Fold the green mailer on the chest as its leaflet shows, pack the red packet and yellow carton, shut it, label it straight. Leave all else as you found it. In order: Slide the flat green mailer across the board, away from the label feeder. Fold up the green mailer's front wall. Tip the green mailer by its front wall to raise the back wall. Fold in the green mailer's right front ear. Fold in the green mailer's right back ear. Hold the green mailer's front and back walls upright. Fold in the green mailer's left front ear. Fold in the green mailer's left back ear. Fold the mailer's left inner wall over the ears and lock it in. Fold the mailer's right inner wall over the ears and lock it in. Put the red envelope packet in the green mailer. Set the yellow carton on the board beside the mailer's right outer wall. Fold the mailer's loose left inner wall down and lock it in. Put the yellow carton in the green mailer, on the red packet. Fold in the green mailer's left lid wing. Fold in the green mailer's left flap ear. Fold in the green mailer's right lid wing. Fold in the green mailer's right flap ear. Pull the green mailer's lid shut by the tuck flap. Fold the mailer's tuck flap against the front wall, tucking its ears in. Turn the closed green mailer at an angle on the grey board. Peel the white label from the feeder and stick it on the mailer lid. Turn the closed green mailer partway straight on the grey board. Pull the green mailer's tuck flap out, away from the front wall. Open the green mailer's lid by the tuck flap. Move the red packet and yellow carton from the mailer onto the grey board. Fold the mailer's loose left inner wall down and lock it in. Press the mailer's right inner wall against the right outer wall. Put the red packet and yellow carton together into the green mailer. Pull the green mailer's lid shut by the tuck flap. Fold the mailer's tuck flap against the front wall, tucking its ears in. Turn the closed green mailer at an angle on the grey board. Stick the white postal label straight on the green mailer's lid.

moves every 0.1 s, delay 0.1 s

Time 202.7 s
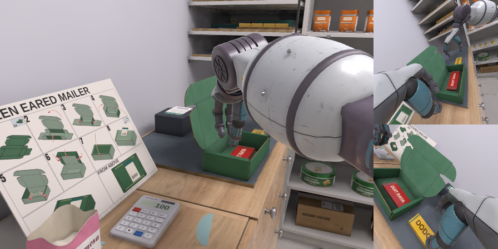C519 R565577517498600499401498513075t521510653i530606655m506606654e694560552 L528566426508597522527519406026t521465653i530419654m506419654e578528285

R500497500501514500500 L497490481504484493500
R500497499501515500500 L497491480504483493500
R500497499501515499500 L497491480504483493500
R500497500501514499500 L497491482504485493500
R499498500500509500500 L498494489503491496500
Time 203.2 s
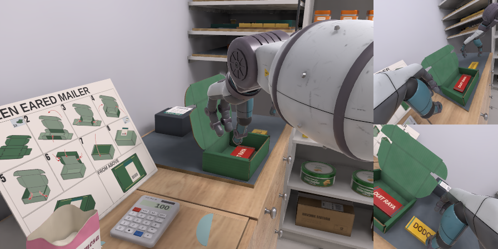C519 R566575517498600500408498538075t521510653i530606655m506606654e689564547 L527561416513594532556520419026t521465653i530419654m506419654e585518274

L499499496501496498500
R500501500
hold
R500503500 L500500500
R499516501501500499500
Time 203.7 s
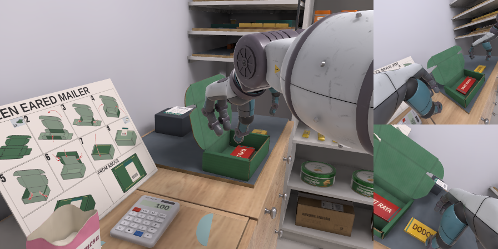C519 R565575517498600500410498543075t521510653i530606655m506606654e689565546 L526560415513593534561520423026t521465653i530419654m506419654e586517273

R499531503
R499541504e515507495
R499540505
R499533503
R500525501
